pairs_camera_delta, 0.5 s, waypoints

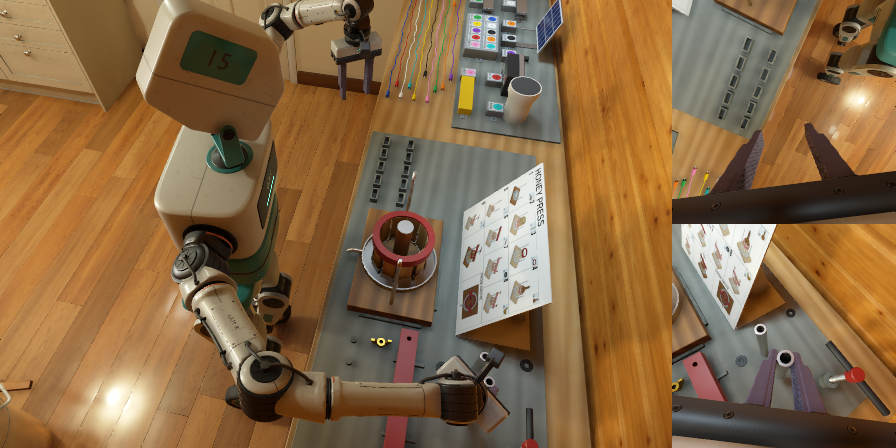R 310 332 949, 46 21 86, 59 66 -48, 21. L 55 -384 1337, 0 59 81, -94 28 -20, 62. Base. Camera 1178, 0 -59 -81

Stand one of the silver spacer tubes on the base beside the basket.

R: position x=-65 y=-169 z=-28 rotation rx=+0.1 ry=-4.6 rz=-6.7 grip=-20 | base forward=+0 left=+0 turn_left=+0.0
